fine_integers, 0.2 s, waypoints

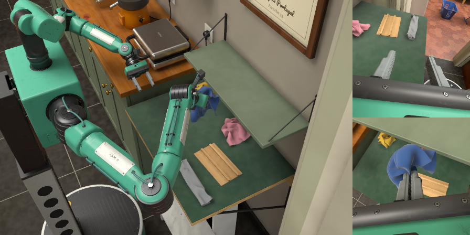R 566 -264 420, 57 40 -71, 57 -82 -1, 3. L 473 114 235, 6 -91 -42, -100 -7 1, 59. Base. Camera 25 -1251 1504, 28 63 -72, 89 -45 -5
56628,-26434,41978,-25886,-8022,-10575,274,47284,11367,23545,15796,-14683,10019,5901,0,0,0

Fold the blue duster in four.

53304,-18895,44058,-24419,-10415,-9969,142,47138,11533,23599,15566,-14733,10006,5901,2,9,-1
